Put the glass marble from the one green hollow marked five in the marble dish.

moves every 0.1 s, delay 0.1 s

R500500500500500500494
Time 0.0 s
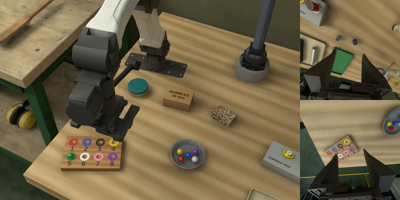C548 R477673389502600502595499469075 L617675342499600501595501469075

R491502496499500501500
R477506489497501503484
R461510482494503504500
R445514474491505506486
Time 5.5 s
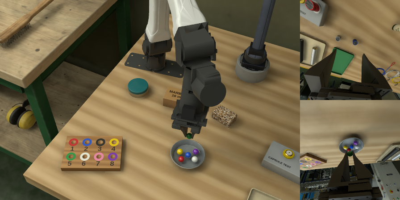C548 R523688387490593464597501475015 L617675342499600501595501469075

R498516501
hold
hold
hold
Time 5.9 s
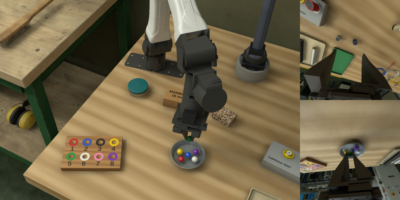C548 R523691387490593465597501475015 L617675342499600501595501469075

hold
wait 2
R496509498499502503500
R495511495497502504500
R494512496
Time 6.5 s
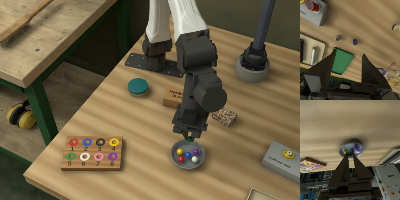C548 R523691386490593464597501475015 L617675342499600501595501469075

R494512498
hold
R497508499
hold
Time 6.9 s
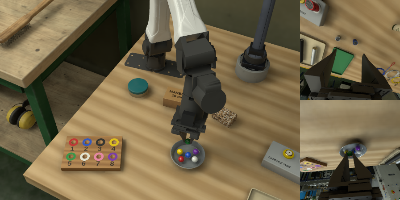C548 R522693386488592463597503474015 L617675342499600501595501469075

R498506499
R498507499
R498511498
R498516497500501502500
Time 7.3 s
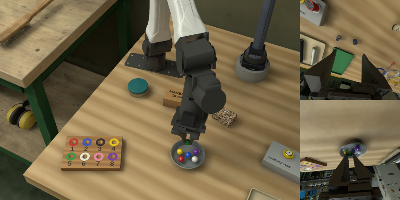C548 R522693385488592462597502474015 L617675342499600501595501469075

R498520497
R498522500
R498519501
R498514501501501501500
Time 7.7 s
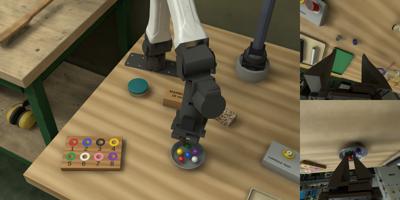C548 R522697385487592463596503474015 L617675342499600501595501469075

R498510500
hold
R499507500500501501500
hold
R499507500500501501510
R498507500500501501506
